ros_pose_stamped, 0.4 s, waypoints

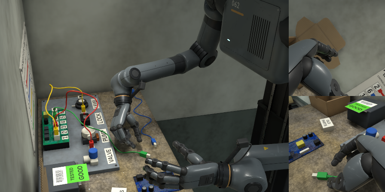R 405 -158 46, -36 50 -79, 87 47 -10, 12, tips 17 26 124, 25 66 125, 6 44 74, -13 40 67. L 446 137 218, 47 -88 8, -88 -47 -4, 96, tips 17 13 122, 29 -106 123, 6 -107 125, -18 -107 121. Base. Camera 788 773 788, -36 -80 -49, -92 40 2
right_pose: {position: {x: 0.4050, y: -0.1584, z: 0.0458}, orientation: {x: -0.498, y: -0.804, z: -0.123, w: 0.302}}
right_gripper: {position: 0.0122}
right_thumb: {thumb_x: 0.0167, thumb_y: 0.0264, thumb_z: 0.1240}
right_index: {index_x: 0.0253, index_y: 0.0665, index_z: 0.1251}
right_middle: {middle_x: 0.0056, middle_y: 0.0436, middle_z: 0.0745}
right_ring: {ring_x: -0.0131, ring_y: 0.0400, ring_z: 0.0666}
left_pose: {position: {x: 0.4462, y: 0.1374, z: 0.2181}, orientation: {x: 0.574, y: -0.363, z: 0.637, w: 0.365}}
left_gripper: {position: 0.0960}
left_thumb: {thumb_x: 0.0168, thumb_y: 0.0126, thumb_z: 0.1220}
left_index: {index_x: 0.0291, index_y: -0.1060, index_z: 0.1235}
left_middle: {middle_x: 0.0056, middle_y: -0.1069, middle_z: 0.1246}
left_ring: {ring_x: -0.0180, ring_y: -0.1070, ring_z: 0.1210}
base: {forward: 0.0000, left: 0.0000, turn_left: 0.000}

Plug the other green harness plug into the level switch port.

right_pose: {position: {x: 0.3919, y: -0.1379, z: 0.0210}, orientation: {x: -0.496, y: -0.807, z: -0.119, w: 0.298}}
right_gripper: {position: 0.0128}
right_thumb: {thumb_x: 0.0168, thumb_y: 0.0259, thumb_z: 0.1240}
right_index: {index_x: 0.0254, index_y: 0.0669, index_z: 0.1252}
right_middle: {middle_x: 0.0056, middle_y: 0.0439, middle_z: 0.0751}
right_ring: {ring_x: -0.0132, ring_y: 0.0400, ring_z: 0.0667}
left_pose: {position: {x: 0.4461, y: 0.1377, z: 0.2181}, orientation: {x: 0.574, y: -0.363, z: 0.637, w: 0.365}}
base: {forward: 0.0000, left: 0.0000, turn_left: 0.001}
